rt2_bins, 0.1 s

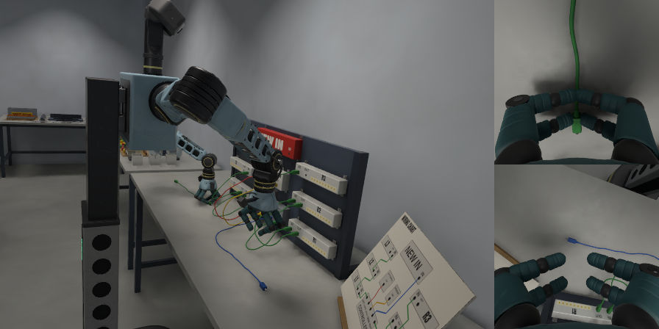R 289 -401 174, 2 1 -100, -30 95 0, 24, tips 19 -20 109, 19 20 109, -19 20 109, -19 -20 109. L 398 331 -9, 1 -2 -100, 99 17 0, 0, tips 19 5 108, 19 -6 107, -19 -11 107, -19 11 107. Base. Camera -184 -1214 589, 44 87 -22, 90 -43 9

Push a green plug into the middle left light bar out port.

0 128 128 128 128 128 128 200 128 128 128 128 128 128 128 128 128 128 128 128 128 128 132 128 128 128 255 128 128 128 128 128 128 128 128 128 128 128 128 128 128 128
